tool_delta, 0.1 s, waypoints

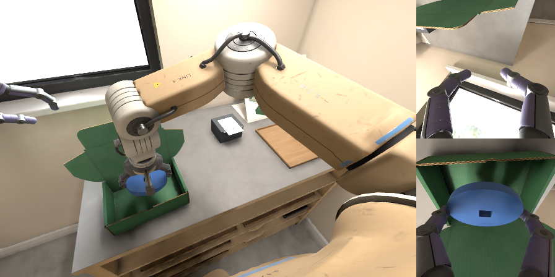R -185 454 299, -22 95 22, -92 -12 -38, 114, tips 0 -66 147, 0 64 147. L -413 249 355, 16 82 55, -86 39 -32, 49, tips 0 33 146, 0 -33 147. Base. Head -32 43. Camera 585, 0 69 73, 100 0 0

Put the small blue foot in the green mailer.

R499516523508499492484t500515502i500477502 L500500500499498500499t500500500i500500500 B501500500 E504500
